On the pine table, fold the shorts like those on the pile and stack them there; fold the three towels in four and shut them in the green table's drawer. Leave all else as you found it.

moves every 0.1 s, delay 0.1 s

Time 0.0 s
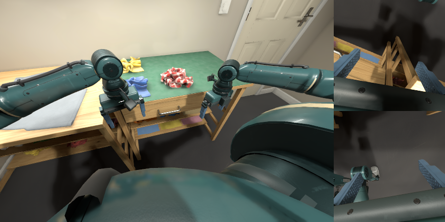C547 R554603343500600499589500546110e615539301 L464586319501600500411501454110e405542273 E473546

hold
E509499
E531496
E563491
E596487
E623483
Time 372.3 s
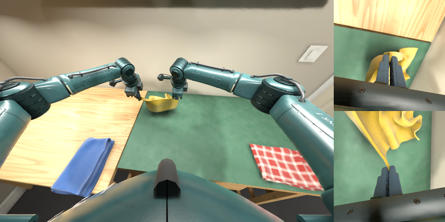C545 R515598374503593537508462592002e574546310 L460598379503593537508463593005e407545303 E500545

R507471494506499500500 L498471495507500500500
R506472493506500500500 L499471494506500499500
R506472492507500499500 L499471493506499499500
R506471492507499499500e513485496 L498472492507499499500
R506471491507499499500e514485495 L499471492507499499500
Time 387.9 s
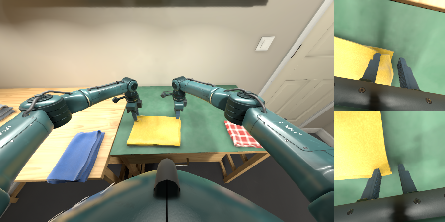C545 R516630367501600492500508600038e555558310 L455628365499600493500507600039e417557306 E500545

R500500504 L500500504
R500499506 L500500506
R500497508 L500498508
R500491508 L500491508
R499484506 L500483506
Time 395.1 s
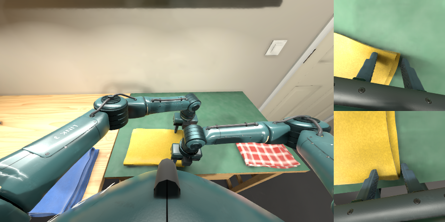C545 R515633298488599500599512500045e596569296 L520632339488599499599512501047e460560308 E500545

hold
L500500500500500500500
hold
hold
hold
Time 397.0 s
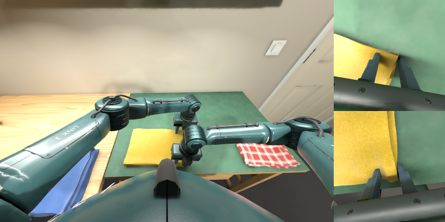C545 R515633299486599500599514500033e597569295 L520633339486599500599514500034e462560307 E500545

R498502500500500504490 L497504500500500504490
R499502500500500504494 L497503500500500504490
R499502500500500505500 L497503500500500505500
R498502500500500505490 L497503500500500506494
L497504501
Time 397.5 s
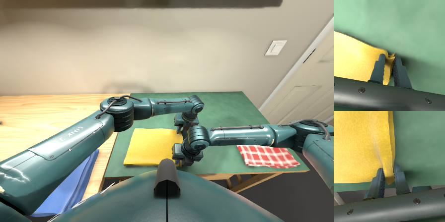C545 R514633299478598501598522500015e601570292 L519633339478598500598522500014e467560306 E500545

R500503499499500501493 L498504500499500502493
L498504500499500501493
R501503499499500500495
R501503499500500500495 L500504500
R501503499500500500495
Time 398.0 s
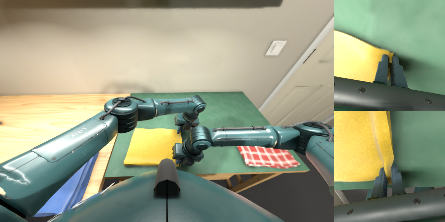C545 R514634299476597500597524500010e601570291 L519633339475597500597525501008e468560306 E500545

R501503499499500499495
R501503499499500499495
hold
L501503499
hold
L500504500
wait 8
R501504499
hold
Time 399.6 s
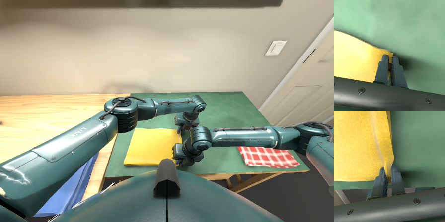C545 R514634299475597501597525500009e601570291 L519632339475597500597525500007e468560306 E500545

R501503499
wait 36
R500499499 L499499499500500499500
R499494499499500498500 L498494499
R496487498499499497500 L496488500500500498500
R494481498 L494482500500500498490
R493480498499500498500 L491481500500500498500
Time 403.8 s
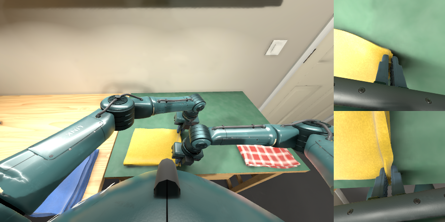C545 R512629298478597500597522501009e599568294 L517628339477597500597523500005e463557308 E500545

R491481499499500497500 L491482500500500498500
R490482499500500497500 L490482501500500497500
R489482499500500497500 L489482501500500497500
R488483499500500497500 L487482501500500498500
R488484500499500497500 L486483500500500497500
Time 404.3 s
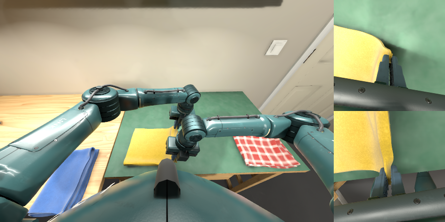C545 R507619298482598500598518500009e591565300 L512618339482598500598518500004e452552311 E500545

R486485500499500497500 L486485501500500497500
R485486500500500497500 L485486501500500497500
R484488499500500497500 L483488500500500497500e475492501
R483490499500500496500 L482489500500500497500e474491500
R483491500500500496500 L482490501500500496500
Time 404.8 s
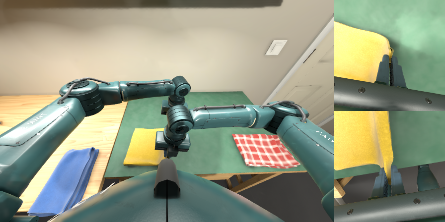C545 R499611298488599499599512500009e579561306 L503610338487599500599513500004e439548312 E500545

R482492500500500496500e474492509 L481492501500500496500
R482493499500500496500e474491508 L481493500500500496500
R482494499500500496500 L480493500500500496500
R481495500500500496500 L480495501500500496500
R480497500500500497500 L480498501500500496500
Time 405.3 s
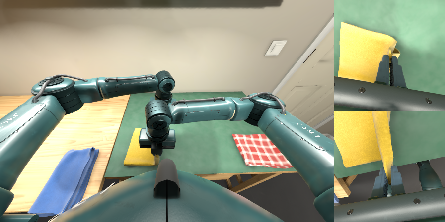C545 R489607298495600499600505500008e564558310 L493606339494600500600506500004e425547310 E500545

R481500500500500497500 L480501500500500496500
R481503499500500497500 L480503500500500497500
R481505499500500496500 L480505500500500497500
R482507500500500496500 L481507500500500496500
R483508500500500497500 L481508500501500496500
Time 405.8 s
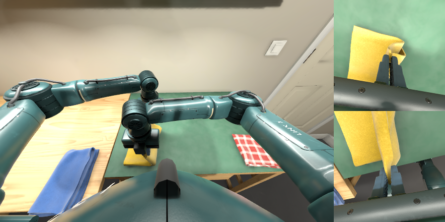C545 R478608298502600499600498500008e550558310 L482608339501600500600499500004e412549305 E500545

R483509500500500497500 L482509500501500497500
R483510500500500497500 L482510500500500497500
R483511500500500497500 L482511500500500497500
R484512500500500497500 L483512500500500497500
R485513500 L484513500500500497500
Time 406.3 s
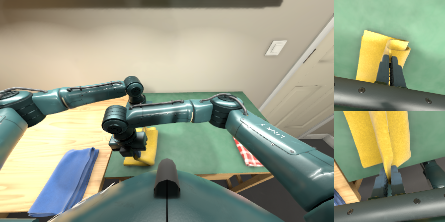C545 R469614298508600499600492500008e538559307 L471613339507600500600493500004e402552300 E500545

R486514500500500498500 L485514500500500497500
R487516500500500497500 L486516500
R487516500500500497500 L487517500500500498500
R488516500 L488516499500500497500
R492512499500500499500 L491512500
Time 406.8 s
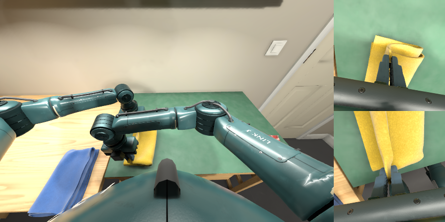C545 R461622298512599499599488500009e529563303 L464622339511599500599489500004e396556294 E500545

R496507499 L495508500
R498503500 L498504500
hold
R500500500500500499500
hold
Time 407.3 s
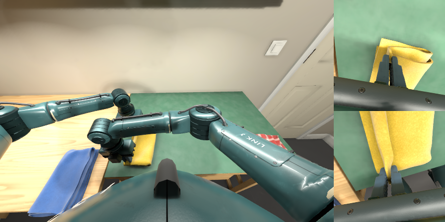C545 R459625298513599499599487500009e527563302 L461624339512599500599488500004e395557294 E500545

hold
R500501500500500499500 L500501501500500499500
R500502500 L500502501500500498500
R499503500501500498500 L499503500500500498500
R498504500501500497500 L499504501500500498500
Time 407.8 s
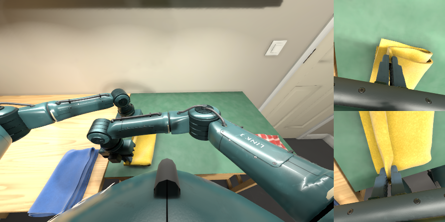C545 R459626298514599499599486500009e526563301 L461625339513599500599487500004e395557293 E500545

R498504500 L499505501500500497500
R499504500500499498500 L499505501501500497500
R499503500 L499504500501500498500
R499502500500500499500 L500504500
L501503501500500499500e500498501
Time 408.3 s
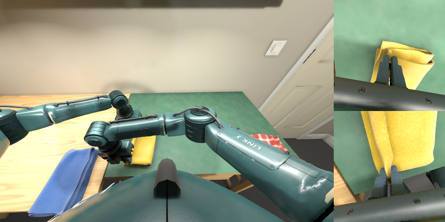C545 R458628298517598500598483501009e523564300 L461627339517599500599483500004e394558292 E500545

Re499497501
hold
hold
R499501499500500501510 L498503500500500501510
R497501500500500503512 L496503500500500503514
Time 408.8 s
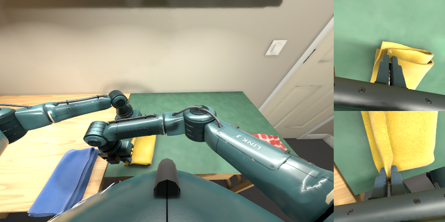C545 R458627298517598501598483501009e523563301 L461626339517598500598483500006e394557292 E500545

R497501500500500504500 L496502500500500504500
R497500500500500504507 L497500500500500504507
R496499500500500504500 L496500500500500504500
R496500500500500504506 L496500500501500504507
R497500500500500504500 L496500500501500504500
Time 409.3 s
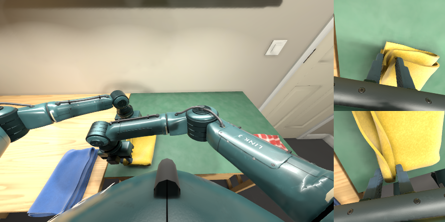C545 R456627298510600501600490501032e525564301 L458627339510599500599490500030e395557293 E500545

R497500501500500504506 L496499500500500504507
R496500500 L496500500
R496500500500500500507 L497501500500500501507
R496500500500500500500 L496501500
R497500500 L496500500
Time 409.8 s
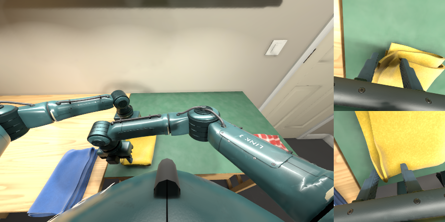C545 R454628298506600501600494501046e526564301 L456627339505600500600495500047e395556294 E500545

R497499500 L496498500
R496496500 L496496500
R496490500 L497490500
R497483500 L498483500
R500475500 L500475500
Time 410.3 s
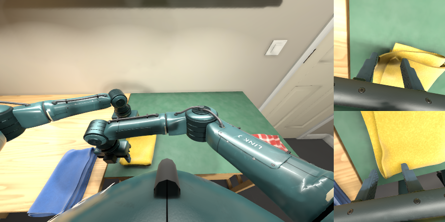C545 R452624298505600500600495501046e524562301 L454624339506600501600494500047e393554292 E500545

R502471500 L501471500
R501481500 L501481500
R500494500
hold
L500500500
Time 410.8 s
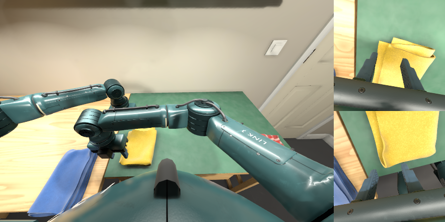C545 R453615298505600501600495501046e525559302 L455615339505600500600495500047e392551293 E500545

hold
hold
hold
R500501499
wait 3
B497500500
B491500500
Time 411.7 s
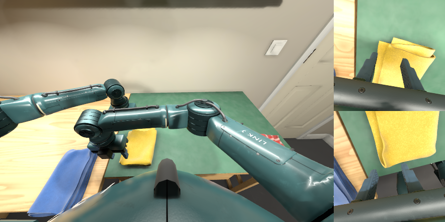C546 R453615298505600500600495501046e525559302 L455615339505600500600495500047e392551292 E500545

B483499501
B474499501
B465499501
B457499502
B450498502
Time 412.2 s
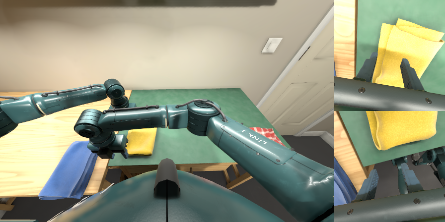C545 R453615298506600500600494501046e525559302 L455615339505600500600495500047e392551292 E500545

B444498502
B440498502
B437498502
B434498502
B433498503
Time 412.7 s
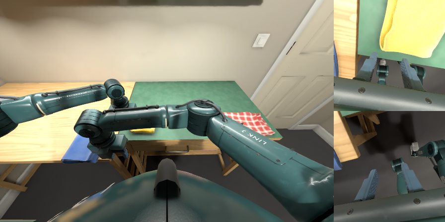C545 R453615298506600501600494501046e525559302 L455615339505600500600495500047e392551292 E500545

B433498503
B434498502
B437498502
B441498502
B445498502
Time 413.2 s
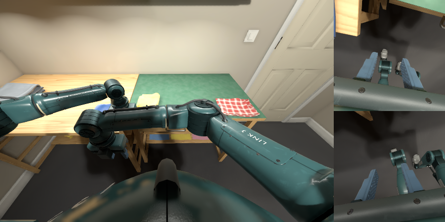C545 R453615298505600501600494501046e525559303 L455614339505600501600495500047e392551293 E500545

B451498502
B459498502
B466499501
B474499501
B483500501
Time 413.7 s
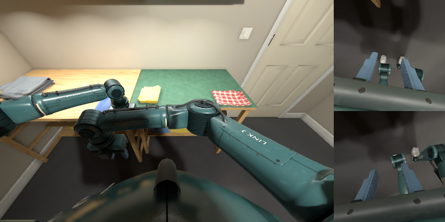C545 R453615298506600501600494501046e525559303 L455614339505600501600495500047e392551293 E500545

B492500501
hold
hold
hold
hold
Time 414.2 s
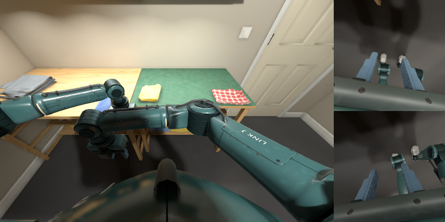C545 R453615298505600501600494501046e525559302 L455615339505600500600495500047e392551292 E500545

R508500501501497500500 L497500499500497500500
R518500504503493499500 L493499499500493500500
R528501507505489498500 L490498498500489501500
R535501509505486498500 L487498497499486501500
R537502511506485498500 L486499497499485501500
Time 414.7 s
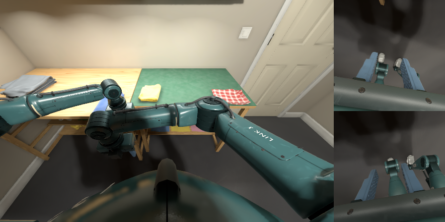C545 R464616300507599508598492516046e535558307 L450614338504600501599495516047e390551290 E500545

R536503512506485498500 L486499496500485501500
R534503513506485498500e533490509 L486498496500485501500
R533503513506485498500 L487498496499485501500
R531504514506485498500 L487499496499484501500
R529505515506485497500 L487499496499485501500
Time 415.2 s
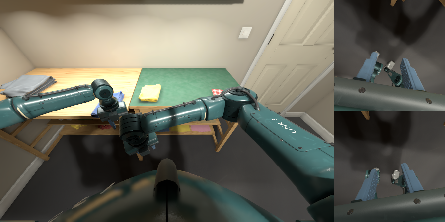C545 R483617308505597522589486543046e553554311 L443613336503600501589497545047e385550286 E500545

R525505516506485497500 L488499496499485502500
R522504516506485498500 L489500496500485502500
R520505517506486498500 L488500496500485501500
R518505518506486497500 L488499496500485500500
R517505519507487495500 L489499496501486500500
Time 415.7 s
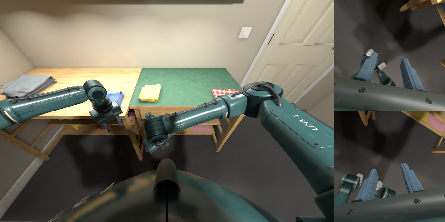C545 R495620317502594534573476564046e566550311 L436613334501600500573499569047e382550281 E500545

R516507520508488493500 L490499496503487499500
R516508521509488492500e503492500 L490499496504487499500
R516508523509489491500e503490501 L490500496503487498500
R515510524508489492500 L491500496503486498500e492496488
R514511525508489492500 L491500496503486499500
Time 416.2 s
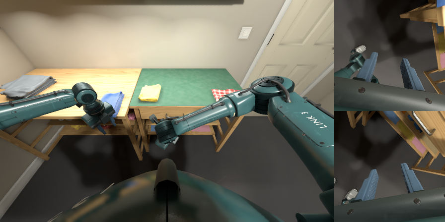C545 R504625329505587549552455573046e569546311 L430613332502600507552493585047e377549274 E500545

R513511526509489492500 L491499496504487499500
R511512527509488492500 L491500496503488498500
R510513528508488492500 L490499496503487498500
R510514529508489492500 L491499496504486499500
R508515530509489492500 L492500495504486499500
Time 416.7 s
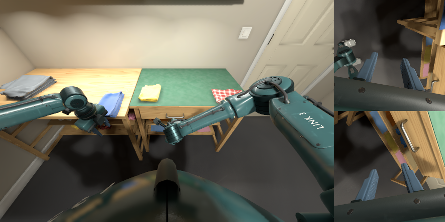C545 R510632345505577564527437573046e570548311 L425612329502599514528486595047e373548267 E500545

R506515531509488492500e501514498 L492500495503487499500
R505516532508488492500e504521496 L492500495503487498500
R505516531508489493500e504523495 L492500496503487498500
R503512523506492495500e501519496 L494500497502490499500
R501508514504495497500e501512497 L497500498501495500500
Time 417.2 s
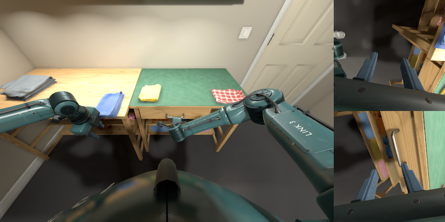C545 R513641361501566575503425566046e570557309 L421612327501598520505480598047e370547261 E500545

R500503507502497498500e501507498 L498500499501498500500
Re502502499
L500500499
hold
R500500500
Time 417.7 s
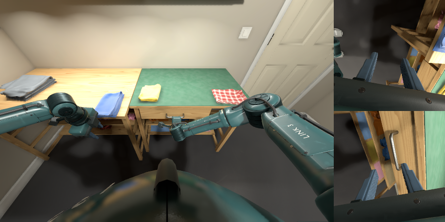C545 R513641363500564576500424564046e571559309 L421612327501598521503479598047e370547260 E500545

hold
hold
R499500501
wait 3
R501504505501500500497
R501508511502500500496
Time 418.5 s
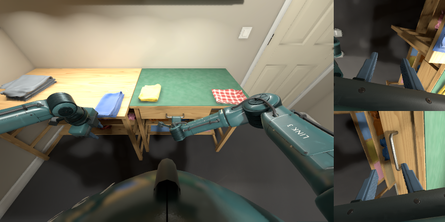C545 R513642364500564577500423564043e570560309 L421612327501598521503479598047e370547260 E500545

R501511517504500501500
R502514522505501501497
R502515524504500500500
R502515523504500500497e491521493
R502515523505500500500
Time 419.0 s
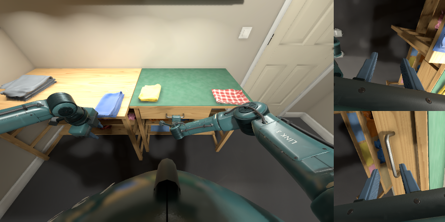C545 R514650376500558582501418558036e565569306 L421612327501598521503479598047e370547260 E500545

R502515522505500500500
R501511517504500500500
R501507510
hold
hold
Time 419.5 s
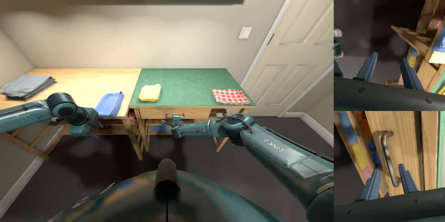C545 R514655383500553585501415553036e559575304 L421612327501598521503479598047e370547260 E500545

hold
hold
R500501503501500500500
R500503505501500500496
R499505506501500500500
R499506508502500500497
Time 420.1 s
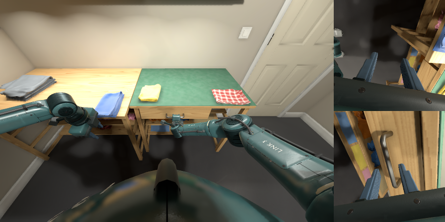C545 R514656385500552585501415552032e557577303 L421612327501598521503479598047e370547260 E500545

R500506509
R500506509501500500500
R500506509501500500500
R500505509501500500500
R500505509
